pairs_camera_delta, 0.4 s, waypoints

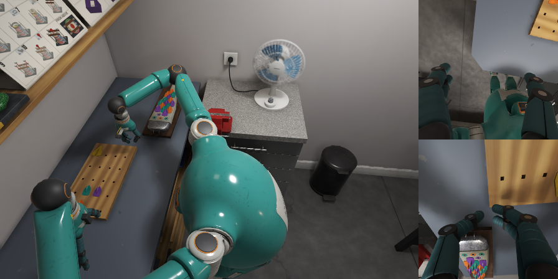R -375 0 1246, 2 60 80, -99 -11 11, 14, tips 0 -16 146, 12 15 147, -12 15 147. L -341 281 733, 2 69 73, -2 -73 69, 126, tips 0 75 145, 12 -74 147, -12 -74 147. Base. Camera 1002, -2 -69 -73

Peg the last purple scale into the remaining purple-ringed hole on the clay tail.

R: position x=-68 y=+98 z=-91 rotation rx=-0.4 ry=-0.6 rz=-0.2 grip=-1 thumb thumb_x=+0 thumb_y=+0 thumb_z=+0 index index_x=+0 index_y=+0 index_z=+0 middle middle_x=+0 middle_y=+0 middle_z=+0 | L: position x=+0 y=+0 z=+0 rotation rx=+0.1 ry=+0.0 rz=+0.0
